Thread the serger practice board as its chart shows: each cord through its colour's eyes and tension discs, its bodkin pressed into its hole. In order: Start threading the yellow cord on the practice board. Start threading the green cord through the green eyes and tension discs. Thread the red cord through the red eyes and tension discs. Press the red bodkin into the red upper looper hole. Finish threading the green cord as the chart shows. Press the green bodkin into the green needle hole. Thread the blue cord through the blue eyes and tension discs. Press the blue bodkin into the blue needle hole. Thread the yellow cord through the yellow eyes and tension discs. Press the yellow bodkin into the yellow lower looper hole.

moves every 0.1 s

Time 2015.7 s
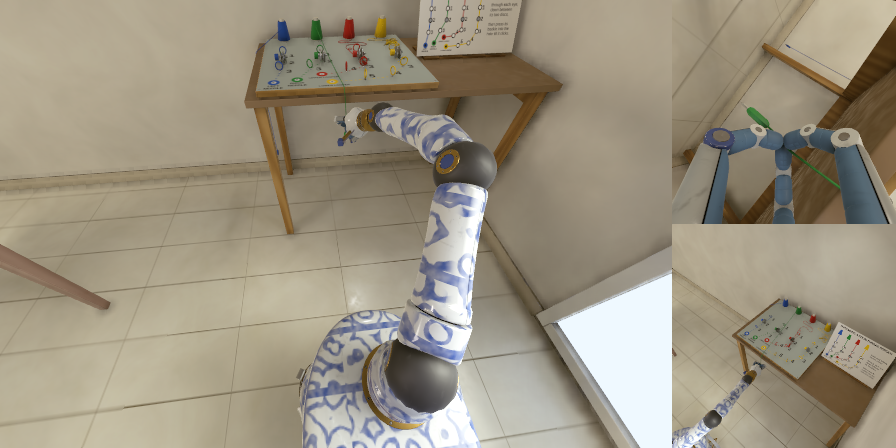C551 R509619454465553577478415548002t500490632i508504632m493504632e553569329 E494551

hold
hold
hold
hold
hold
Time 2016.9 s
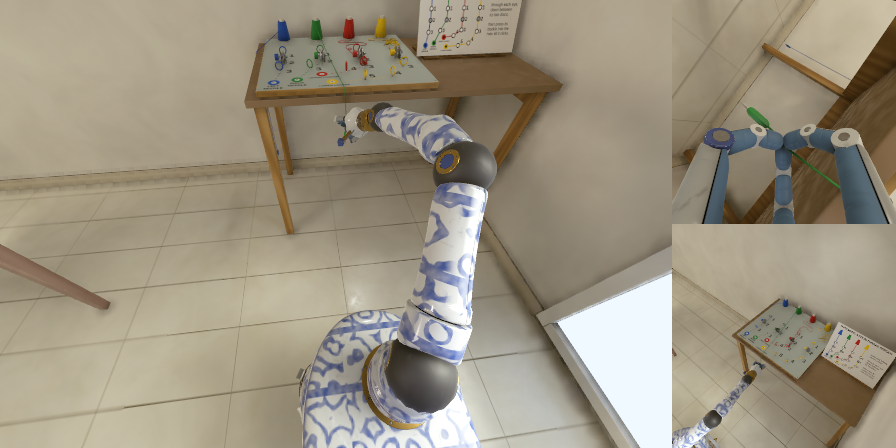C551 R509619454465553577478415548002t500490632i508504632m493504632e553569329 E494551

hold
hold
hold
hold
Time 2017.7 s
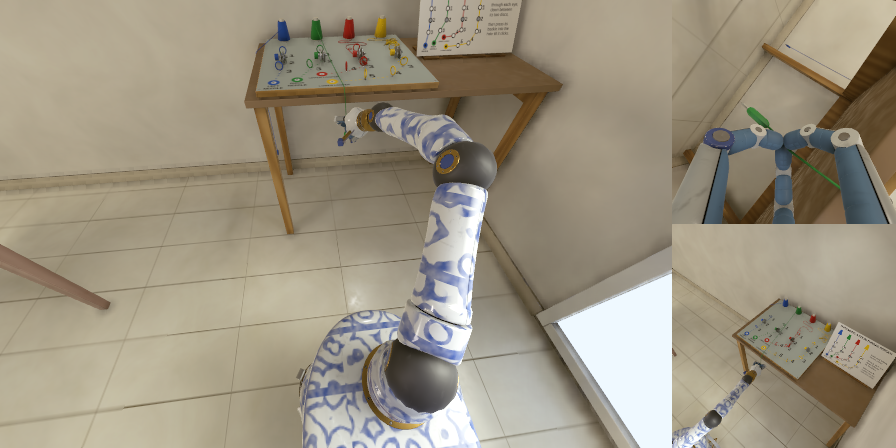C551 R509619454465553577478415548002t500490632i508504632m493504632e553569329 E494551

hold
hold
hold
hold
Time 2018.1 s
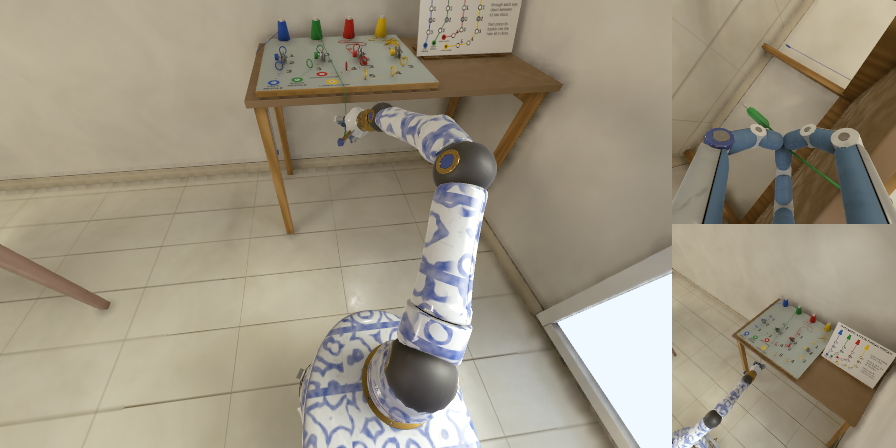C551 R509619454465553577478415548002t500490632i508504632m493504632e553569329 E494551

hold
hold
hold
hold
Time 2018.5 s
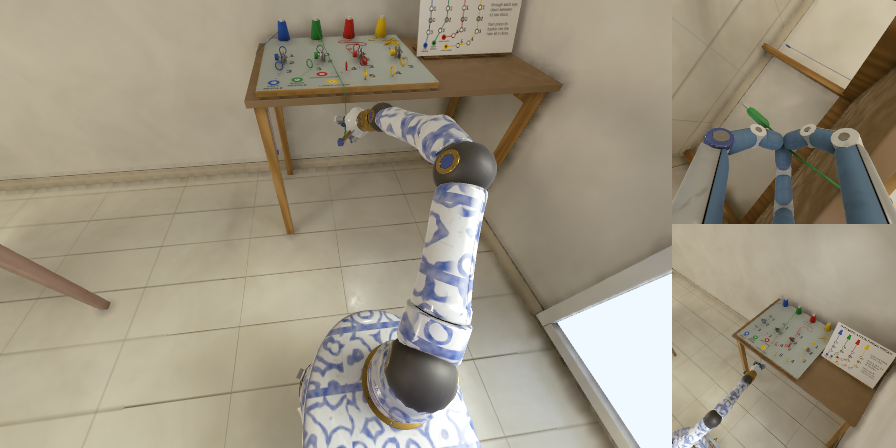C551 R509619454465553577478415548002t500490632i508504632m493504632e553569329 E494551

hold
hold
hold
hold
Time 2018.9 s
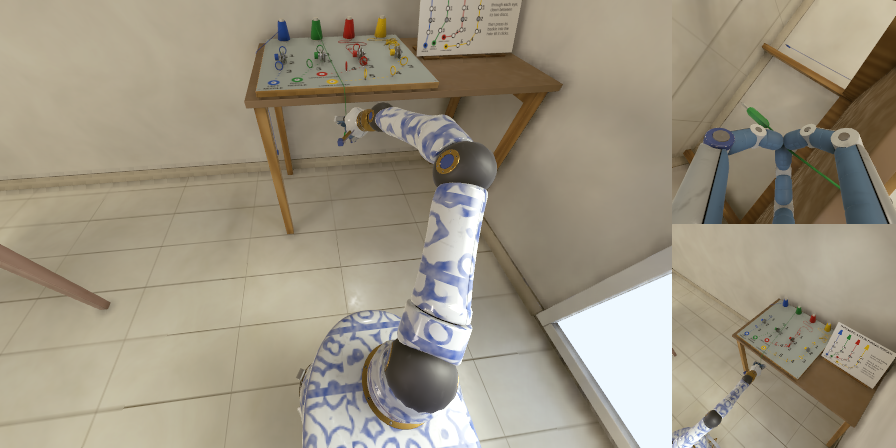C551 R509619454465553577478415548002t500490632i508504632m493504632e553569329 E494551

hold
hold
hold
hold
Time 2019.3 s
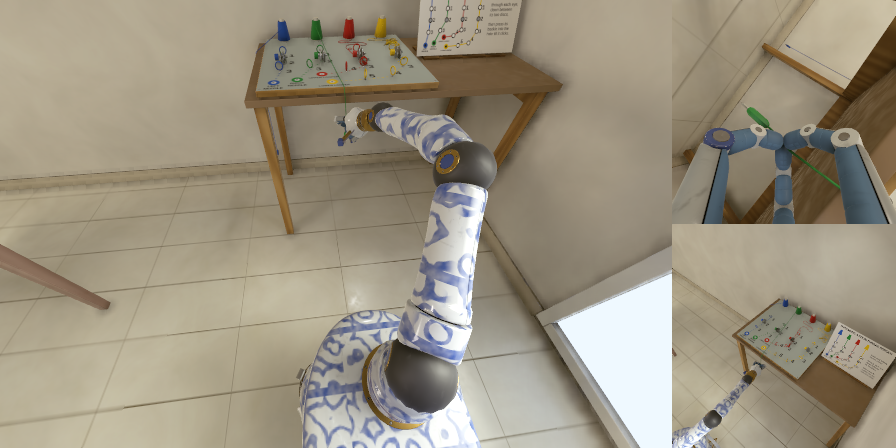C551 R509619454465553577478415548002t500490632i508504632m493504632e553569329 E494551

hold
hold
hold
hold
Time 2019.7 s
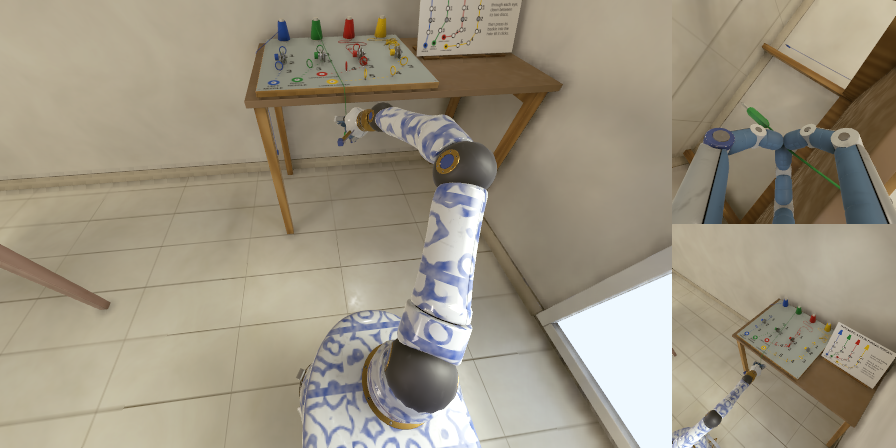C551 R509619454465553577478415548002t500490632i508504632m493504632e553569329 E494551

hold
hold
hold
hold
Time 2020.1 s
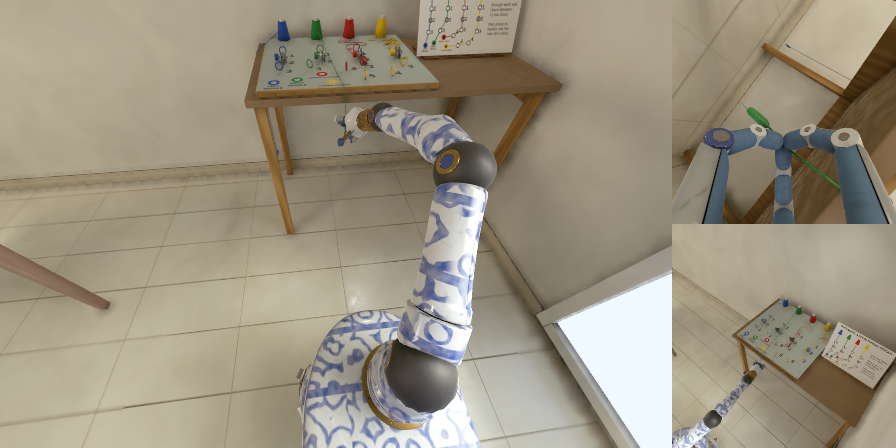C551 R509619454465553577478415548002t500490632i508504632m493504632e553569329 E494551

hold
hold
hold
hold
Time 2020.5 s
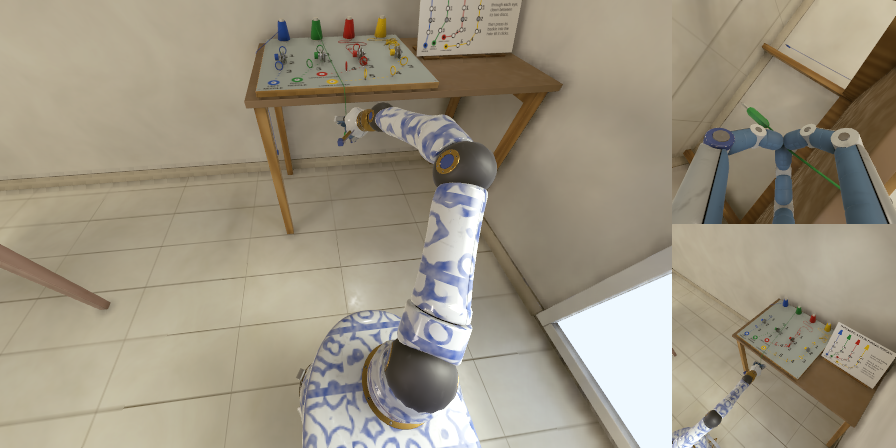C551 R509619454465553577478415548002t500490632i508504632m493504632e553569329 E494551

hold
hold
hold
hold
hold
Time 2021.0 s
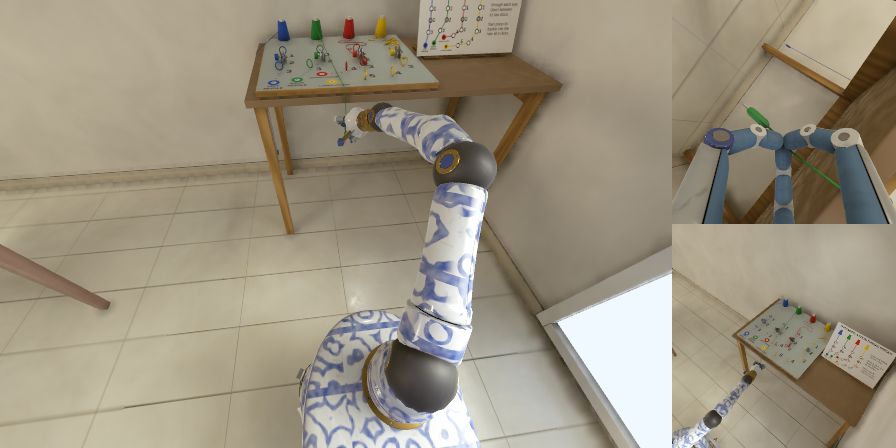C551 R509619454465553577478415548002t500490632i508504632m493504632e553569329 E494551

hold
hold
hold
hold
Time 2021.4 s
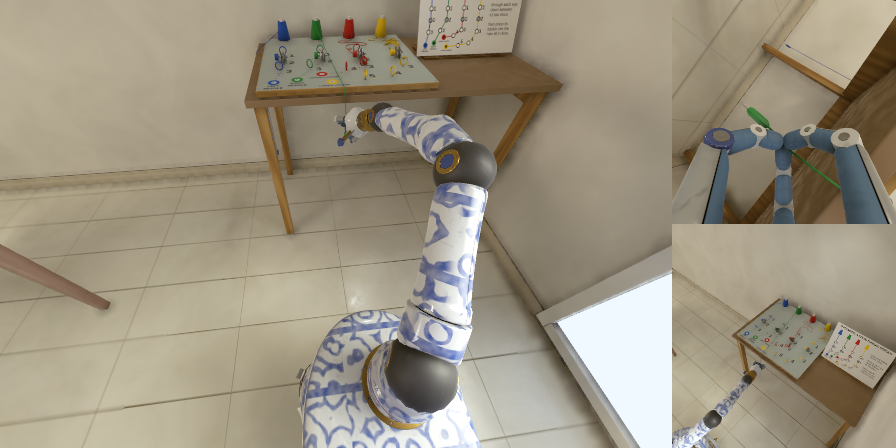C551 R509619454465553577478415548002t500490632i508504632m493504632e553569329 E494551

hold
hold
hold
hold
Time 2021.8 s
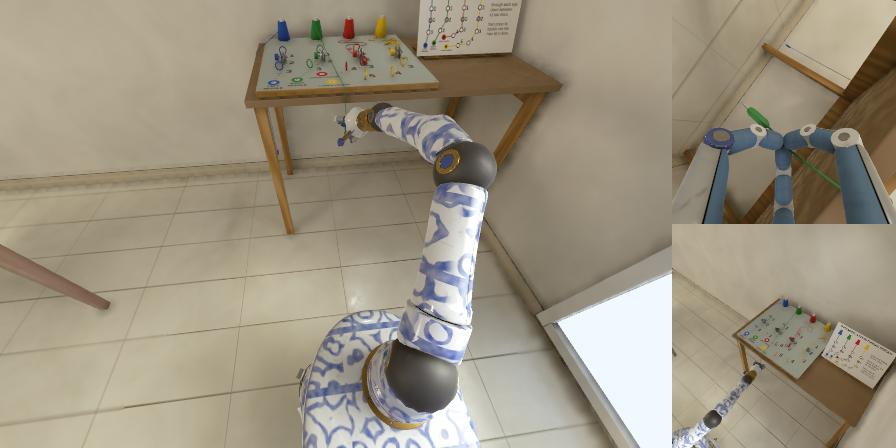C551 R509619454465553577478415548002t500490632i508504632m493504632e553569329 E494551

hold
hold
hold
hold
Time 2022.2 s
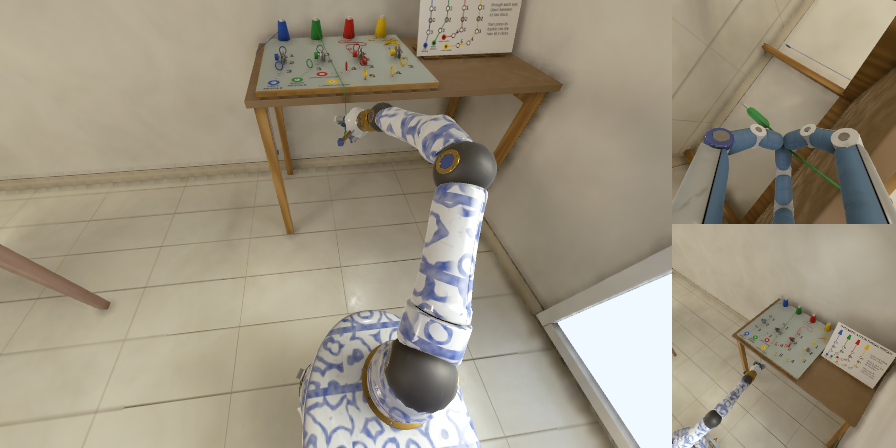C551 R509619454465553577478415548002t500490632i508504632m493504632e553569329 E494551

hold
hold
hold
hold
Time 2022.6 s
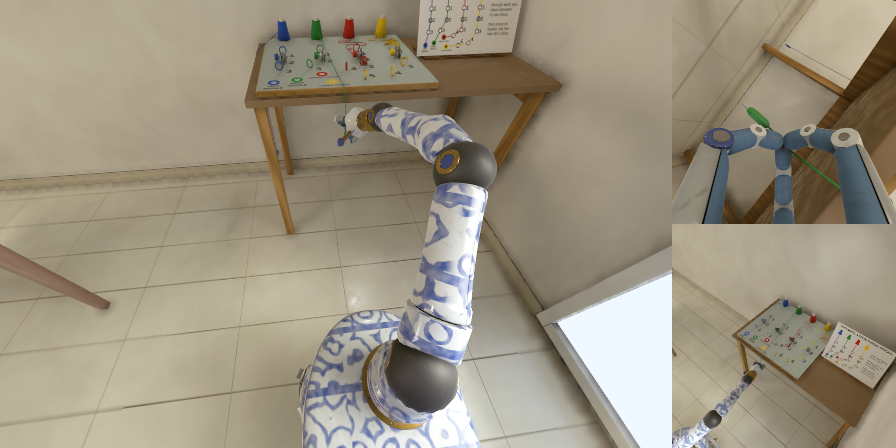C551 R509619454465553577478415548002t500490632i508504632m493504632e553569329 E494551

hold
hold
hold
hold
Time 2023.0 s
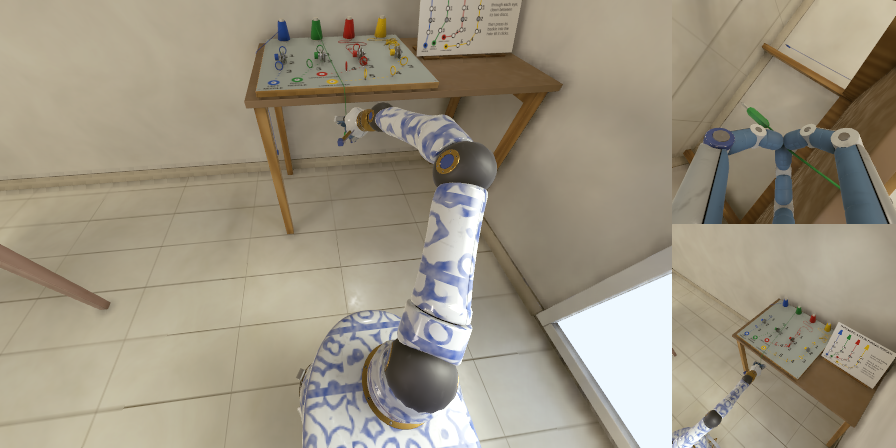C551 R509619454465553577478415548002t500490632i508504632m493504632e553569329 E494551

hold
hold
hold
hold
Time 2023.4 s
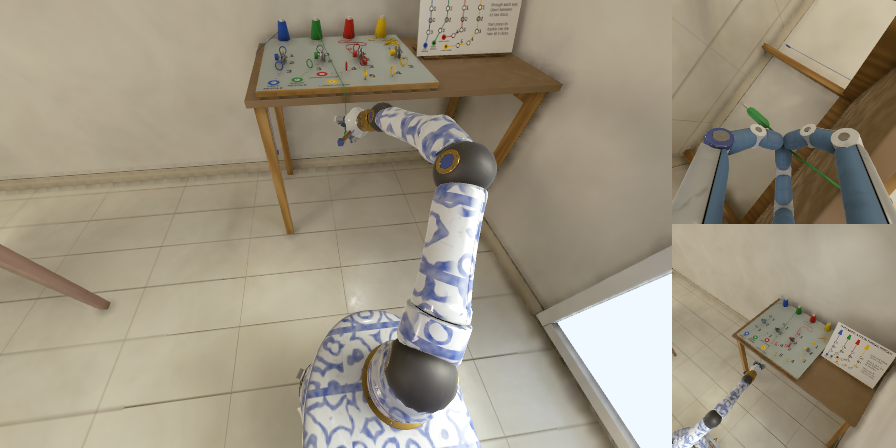C551 R509619454465553577478415548002t500490632i508504632m493504632e553569329 E494551

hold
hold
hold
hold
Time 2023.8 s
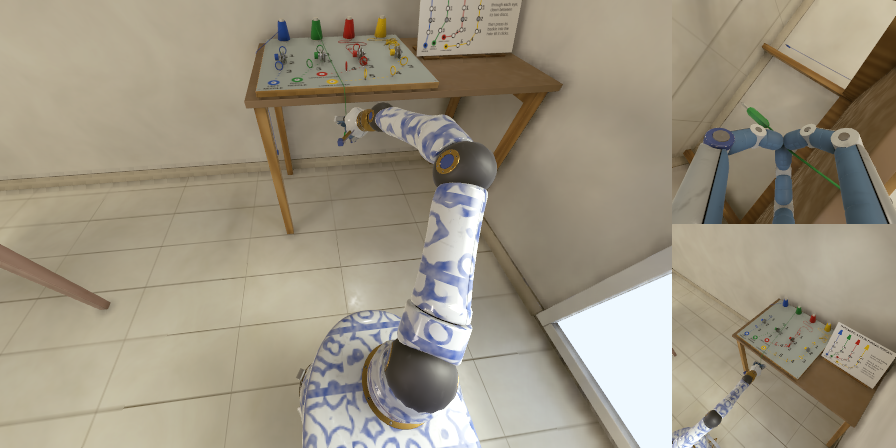C551 R509619454465553577478415548002t500490632i508504632m493504632e553569329 E494551

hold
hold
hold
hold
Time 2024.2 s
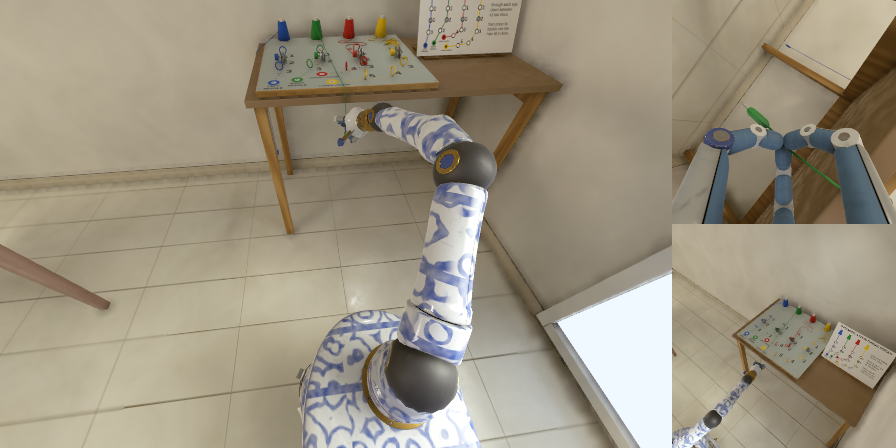C551 R509619454465553577478415548002t500490632i508504632m493504632e553569329 E494551

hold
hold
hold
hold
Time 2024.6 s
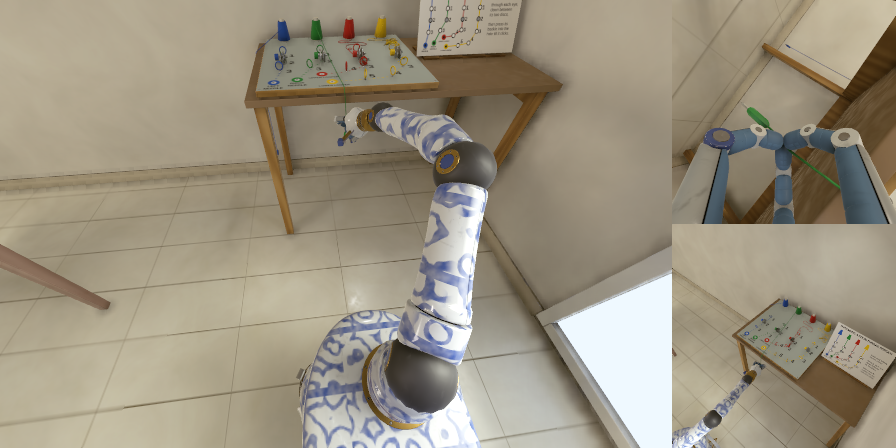C551 R509619454465553577478415548002t500490632i508504632m493504632e553569329 E494551

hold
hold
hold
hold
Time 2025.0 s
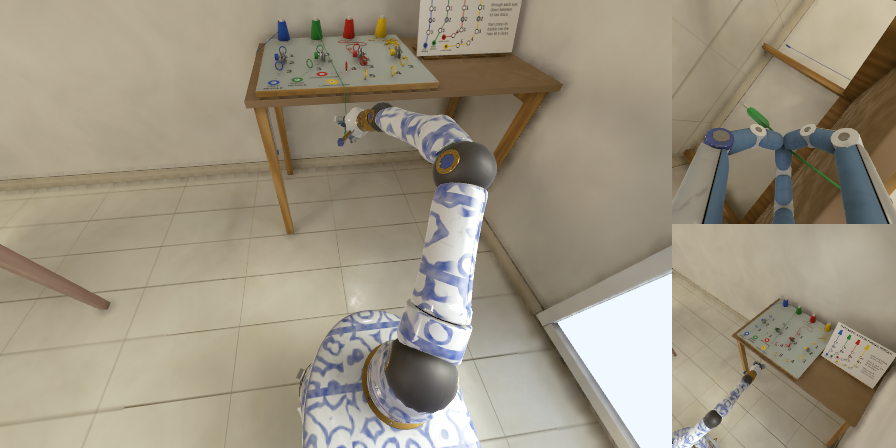C551 R509619454465553577478415548002t500490632i508504632m493504632e553569329 E494551

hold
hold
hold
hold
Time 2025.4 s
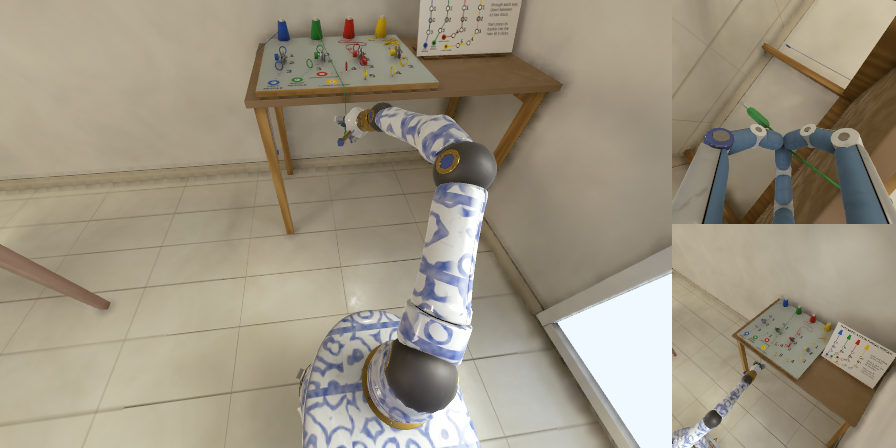C551 R509619454465553577478415548002t500490632i508504632m493504632e553569329 E494551

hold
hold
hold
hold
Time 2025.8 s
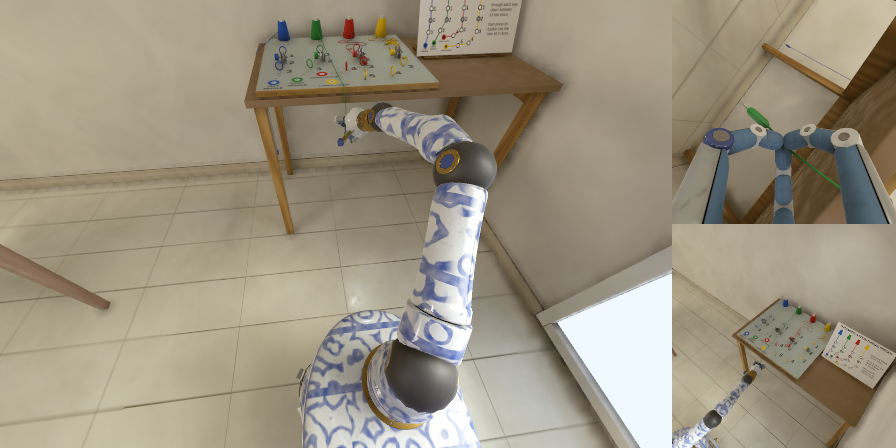C551 R509619454465553577478415548002t500490632i508504632m493504632e553569329 E494551

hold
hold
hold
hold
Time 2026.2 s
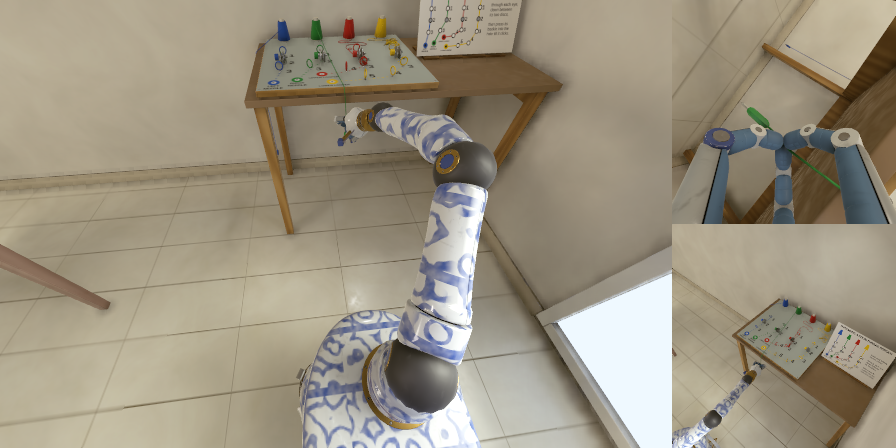C551 R509619454465553577478415548002t500490632i508504632m493504632e553569329 E494551

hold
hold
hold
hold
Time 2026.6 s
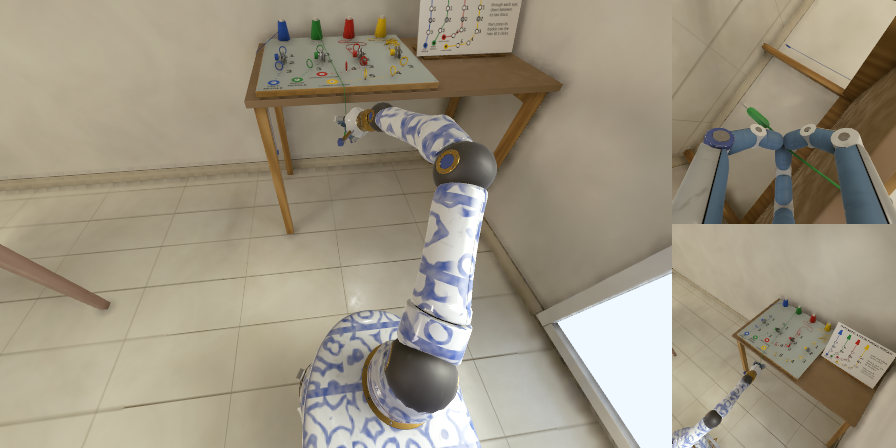C551 R509619454465553577478415548002t500490632i508504632m493504632e553569329 E494551

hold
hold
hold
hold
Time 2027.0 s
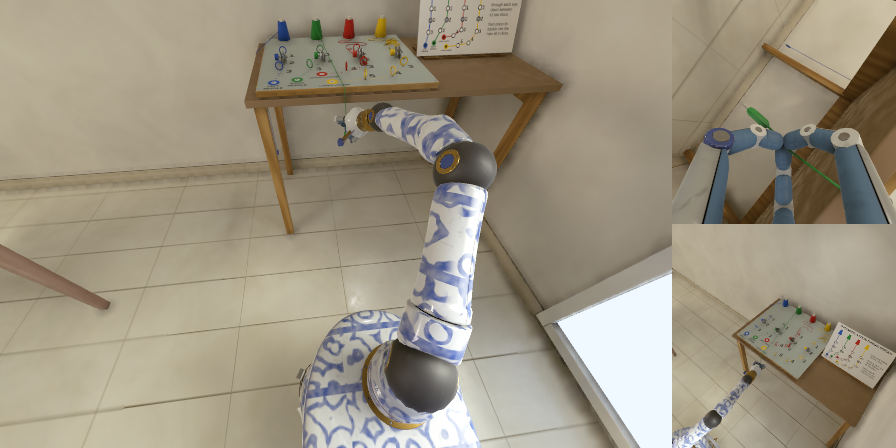C551 R509619454465553577478415548002t500490632i508504632m493504632e553569329 E494551

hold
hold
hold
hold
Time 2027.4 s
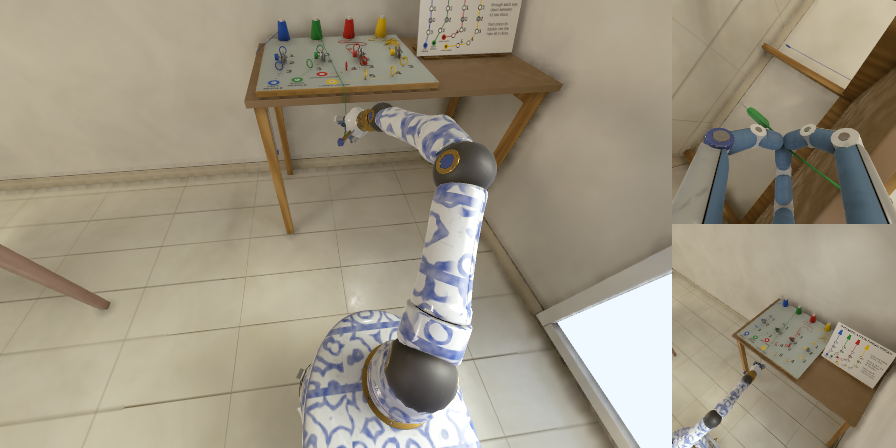C551 R509619454465553577478415548002t500490632i508504632m493504632e553569329 E494551

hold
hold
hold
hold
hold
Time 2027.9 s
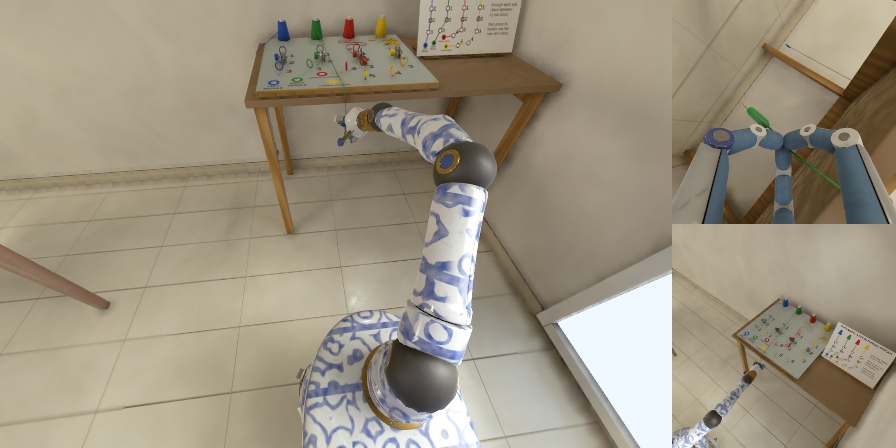C551 R509619454465553577478415548002t500490632i508504632m493504632e553569329 E494551

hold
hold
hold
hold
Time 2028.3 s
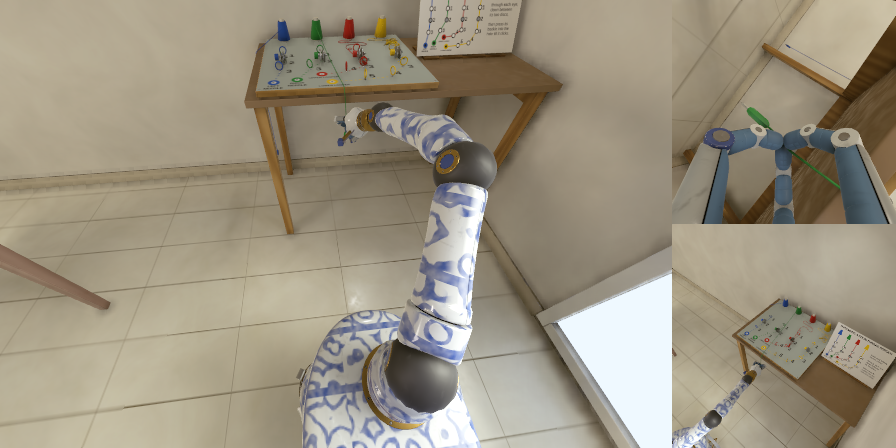C551 R509619454465553577478415548002t500490632i508504632m493504632e553569329 E494551

R500500501
R499500502
R499500502
R499500502
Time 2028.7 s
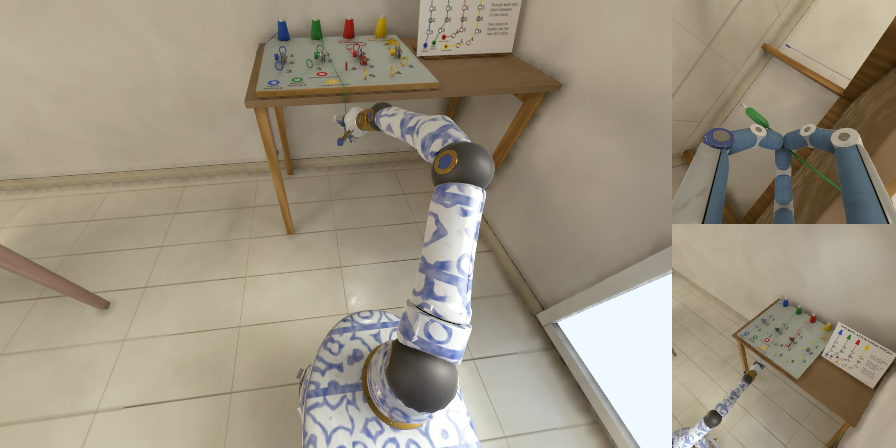C551 R509619455465553577478415548002t500490632i508504632m493504632e553569330 E494551

R499500502
R499500502
hold
R499499501
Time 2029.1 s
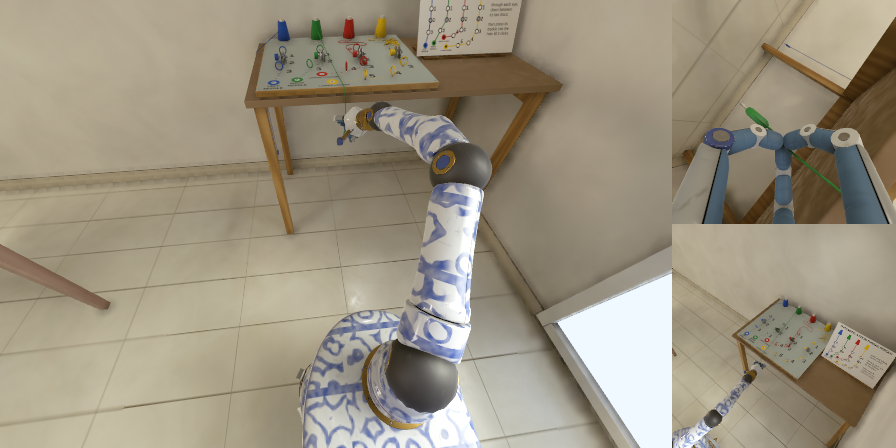C551 R508619455465553577478415548002t500490632i508504632m493504632e553570331 E494551

R499499502
R499500502
R499500502
hold
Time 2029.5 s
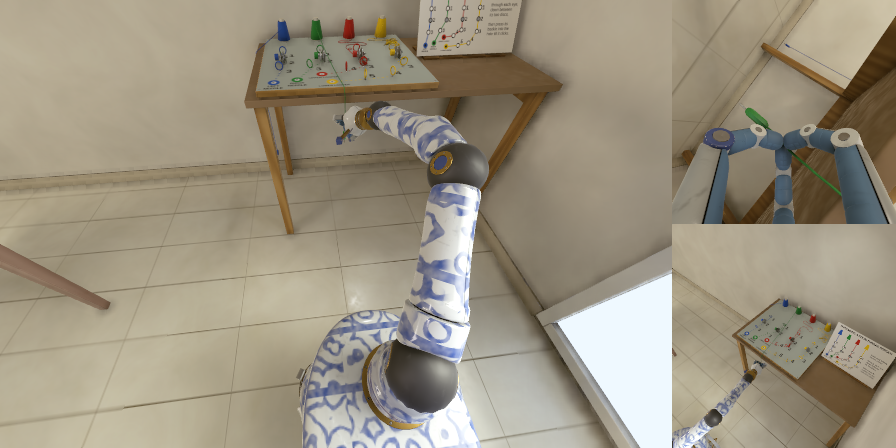C551 R508619456465553577478415548002t500490632i508504632m493503632e552571331 E494551

hold
hold
Ri499500500
hold
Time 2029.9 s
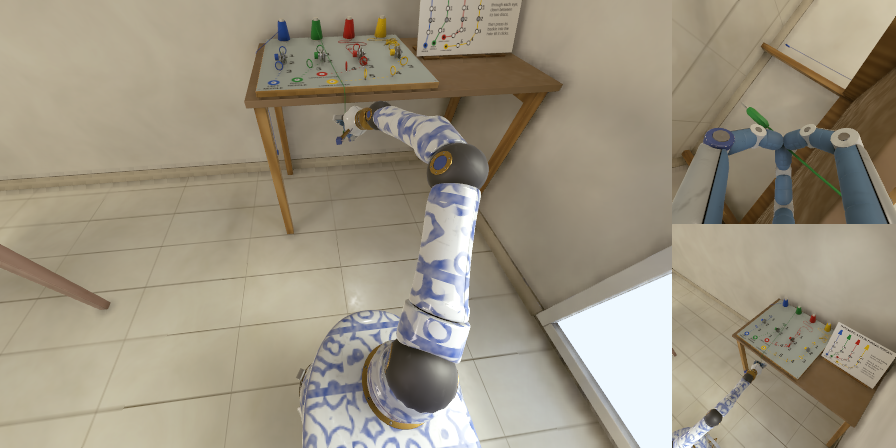C551 R508619456465553577478415548002t500490632i508504632m493503632e552571331 E494551

hold
hold
Rm501500500
hold
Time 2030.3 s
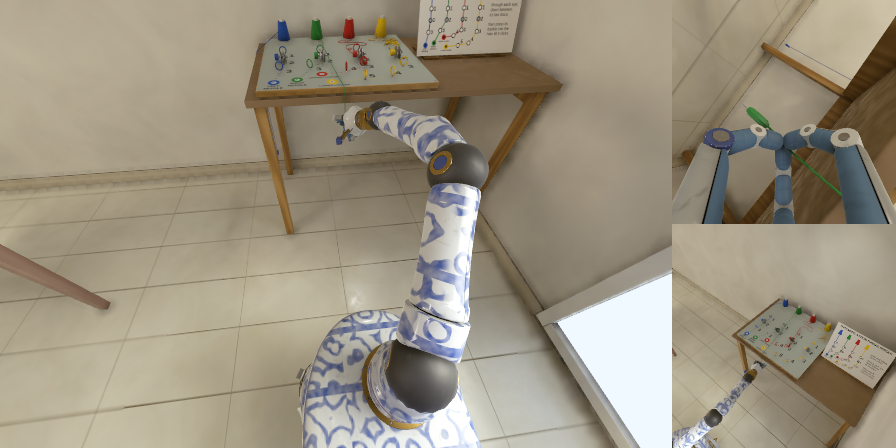C551 R508619456465553577478415548002t500490632i508504632m493504632e552571331 E494551

hold
Rt500499501i500501500m500501500
Rt500497501i502502500m497502500
Rt500496501i504503500m496503500
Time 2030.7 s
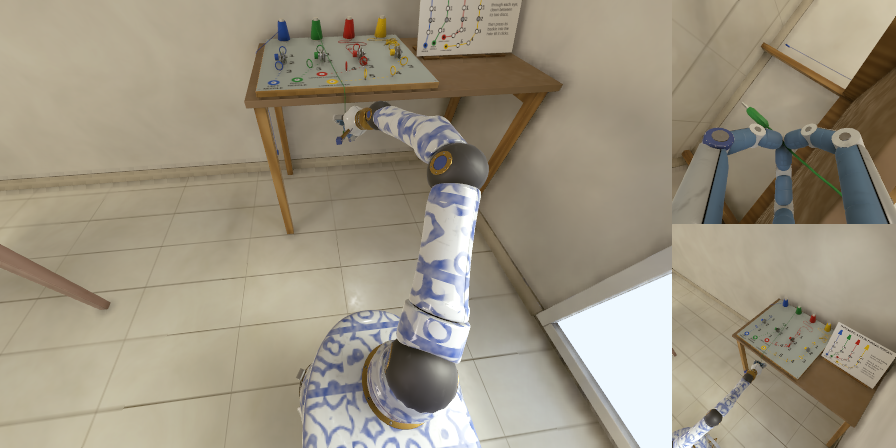C551 R508619456465553577478415548005t500488632i509505632m491505632e552571331 E494551

Ri504503500m496503500
hold
hold
hold
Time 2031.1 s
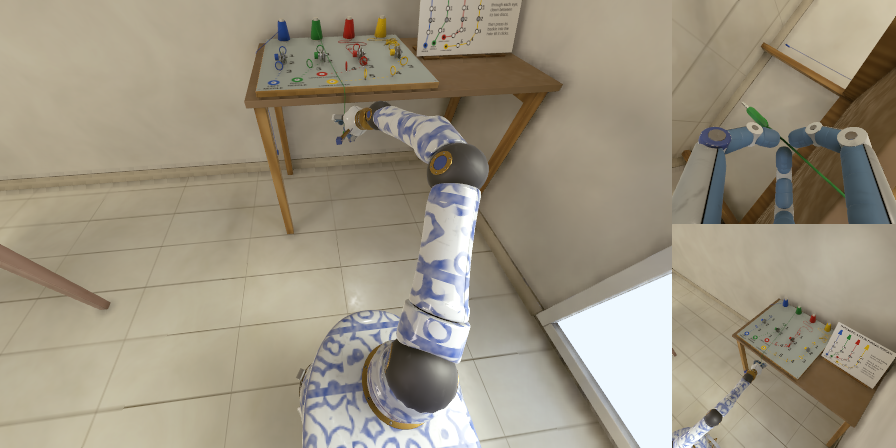C551 R508619456465553577478415548012t500486633i512507632m488507632e552571331 E494551

hold
hold
Rt500497500i502501500m498501500
Rt500492500i507504500m493504500
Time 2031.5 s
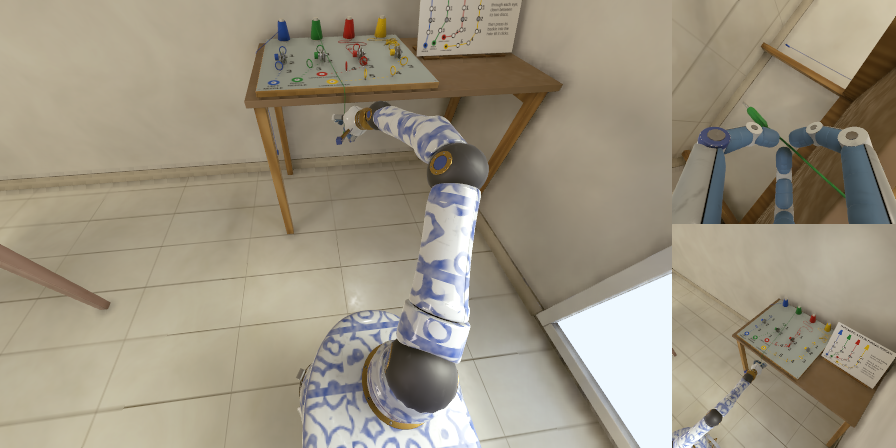C551 R508619456465553577478415548015t500485633i513508632m487508632e552571331 E494551

hold
hold
hold
hold
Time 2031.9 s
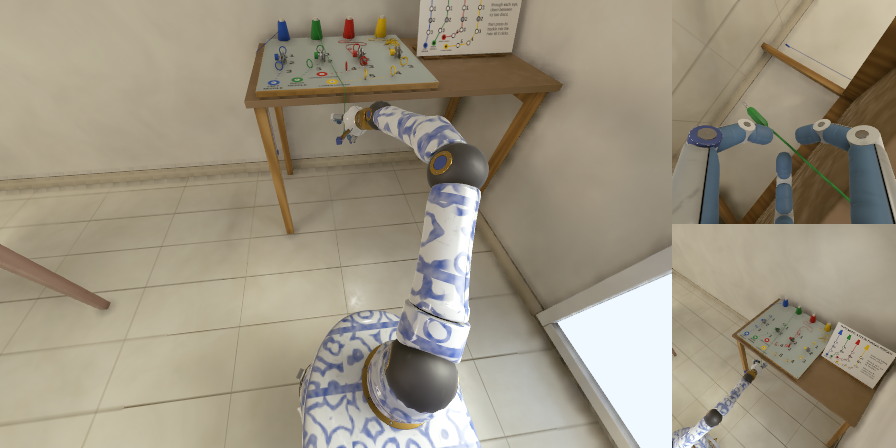C551 R508619456465553577478415548028t500478633i519511632m481511633e552571331 E494551

hold
hold
hold
hold
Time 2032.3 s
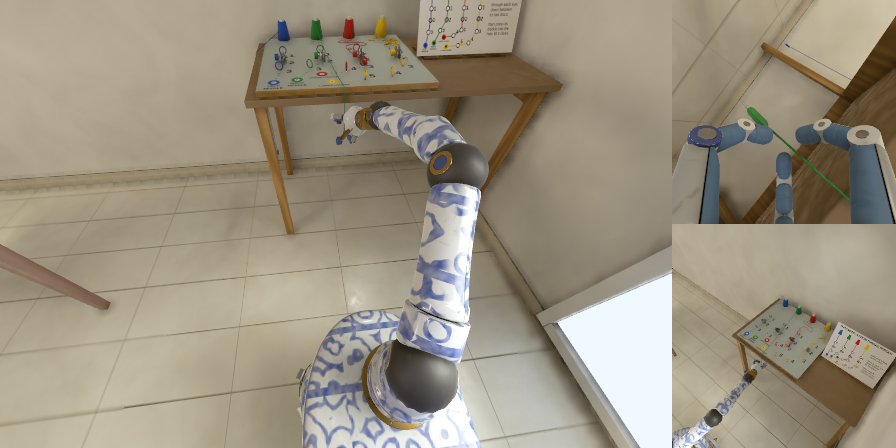C551 R508619456465553577478415548028t500478633i519511632m481511633e552571331 E494551

hold
hold
R501501499501500500500
R502503497502500501500
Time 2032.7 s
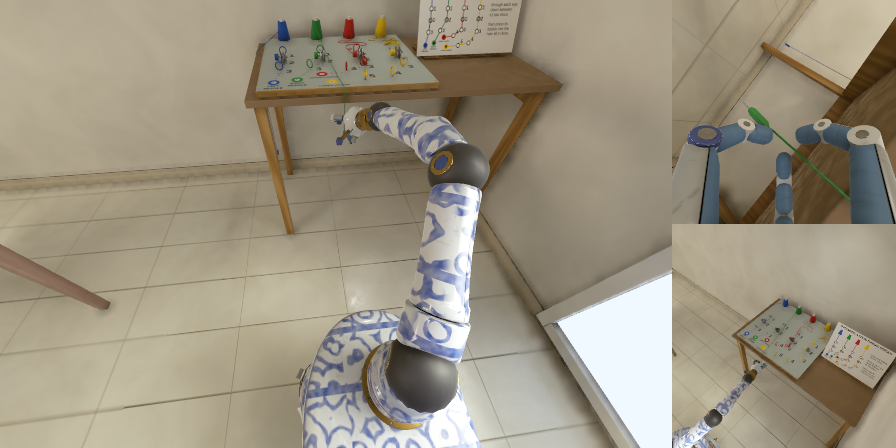C551 R508619456465552578478415547028t500478633i519511632m481511633e552571331 E494551

R502504496502500501500
R501504496502500501500
R501504497502500501500
R502505497502500501500
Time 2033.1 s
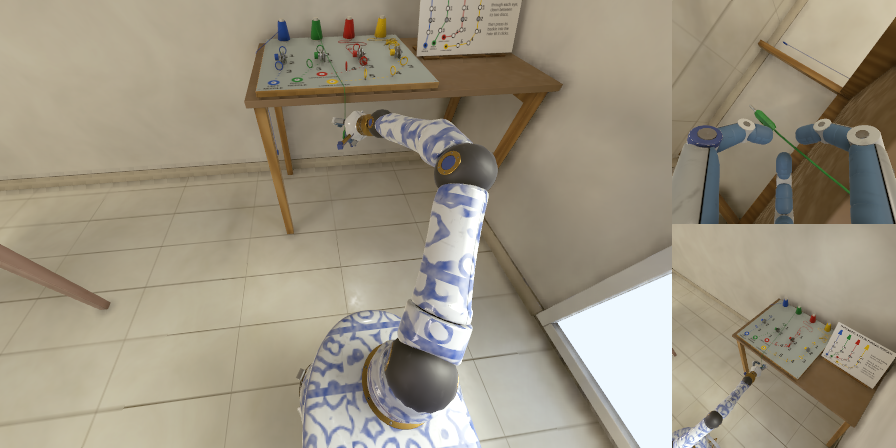C551 R509621454464549579479413545028t500478633i519511632m481511633e555570330 E494551

R502505496502500501500
R502504496502500501500
R501506498
R500509500
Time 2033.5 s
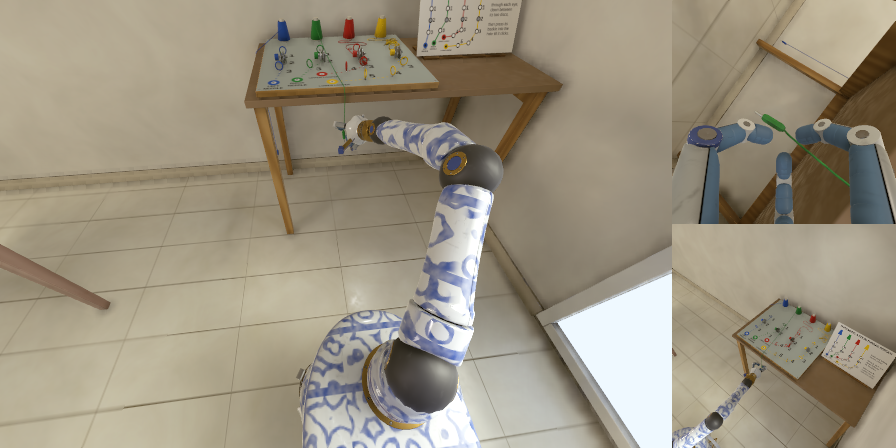C551 R509624453463547580480412543028t500478633i519511632m481511633e557570329 E494551

R500509500
R500509500
R500509500
R500509500
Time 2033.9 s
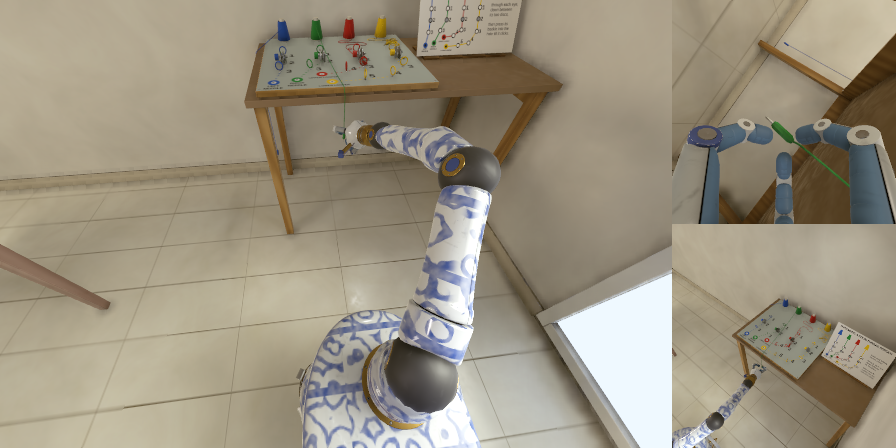C551 R509628453463547580480412543028t500478633i519511632m481511633e557572330 E494551

R500509500
R500509500
R500509500
R500508500
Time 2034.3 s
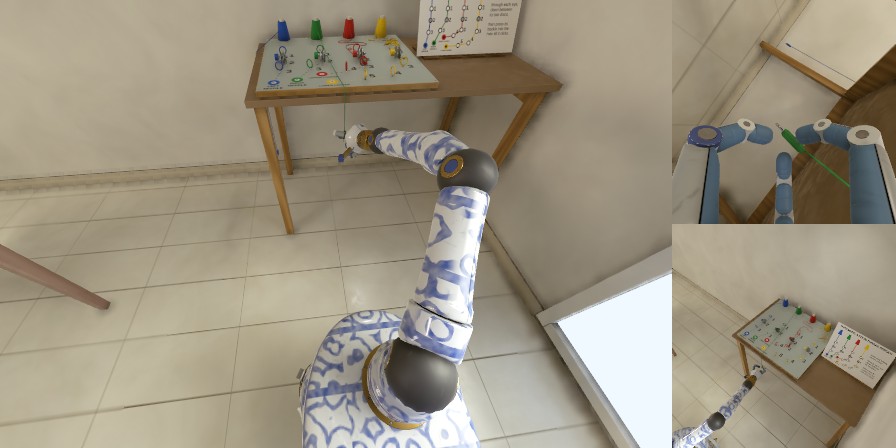C551 R509632453463547580480412543028t500478633i519511632m481511633e557574331 E494551

R500505500
hold
hold
hold
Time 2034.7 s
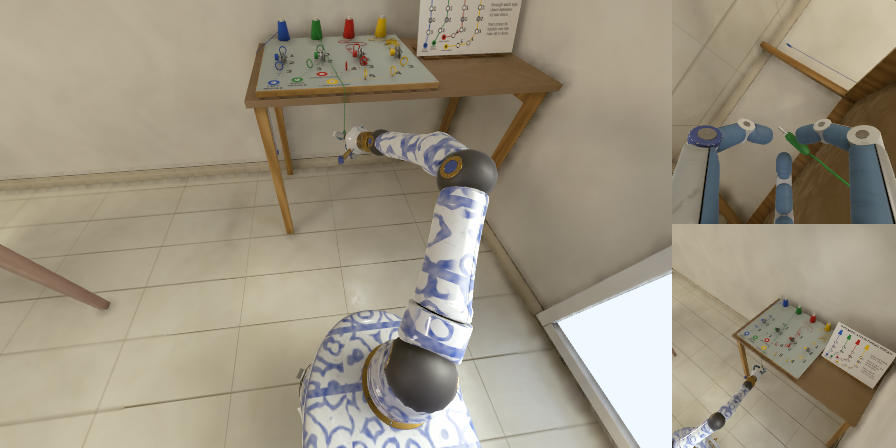C551 R509633453463547580480412543028t500478633i519511632m481511633e558574332 E494551

hold
hold
hold
hold
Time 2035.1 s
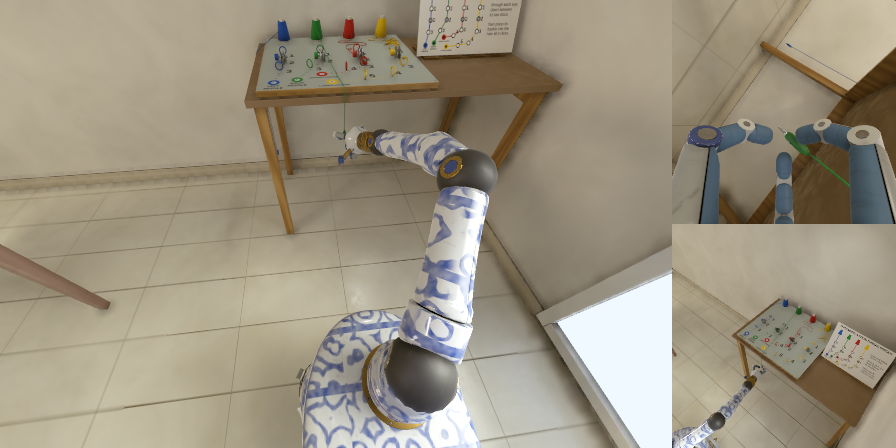C551 R509633453463547580480412543028t500478633i519511632m481511633e558574332 E494551

hold
hold
hold
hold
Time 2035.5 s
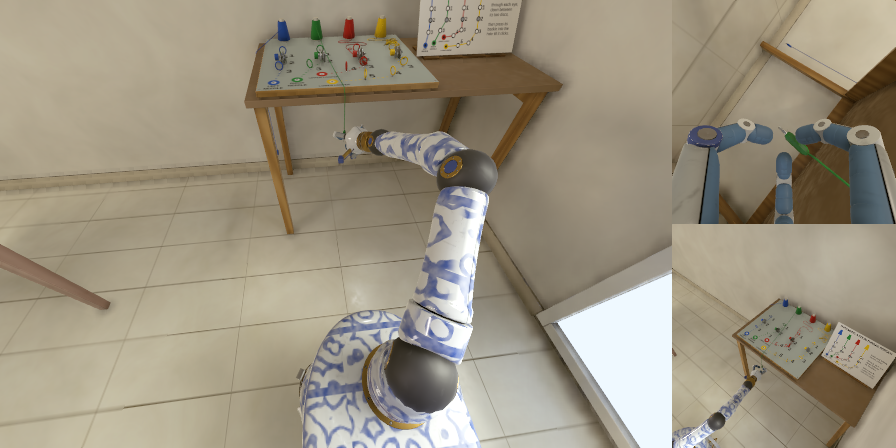C551 R509633453463547580480412543028t500478633i519511632m481511633e558574332 E494551

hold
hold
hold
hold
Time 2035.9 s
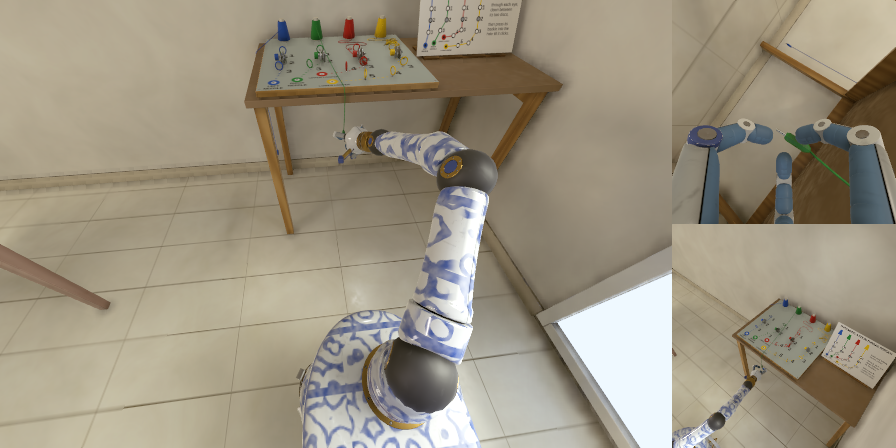C551 R509633453463547580480412543028t500478633i519511632m481511633e558574332 E494551

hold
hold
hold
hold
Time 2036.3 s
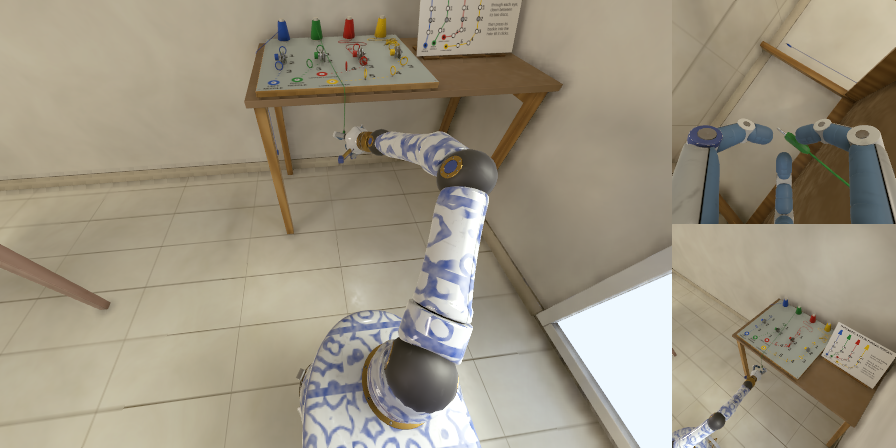C551 R509633453463547580480412543028t500478633i519511632m481511633e558574332 E494551

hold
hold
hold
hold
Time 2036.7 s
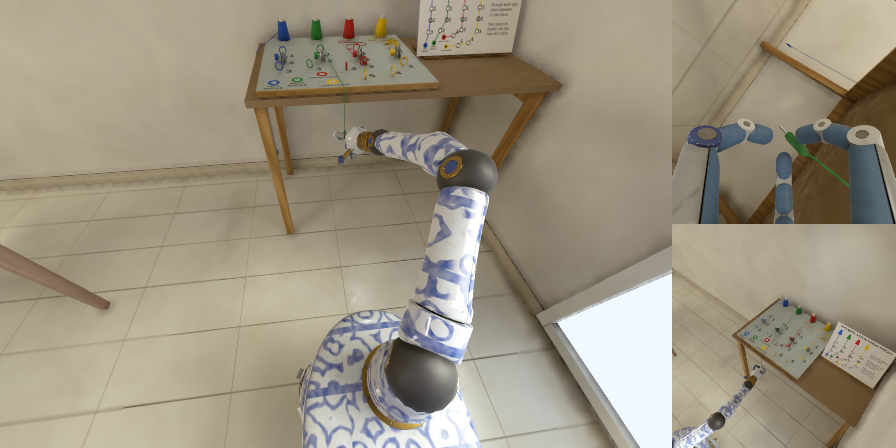C551 R509633453463547580480412543028t500478633i519511632m481511633e558574332 E494551

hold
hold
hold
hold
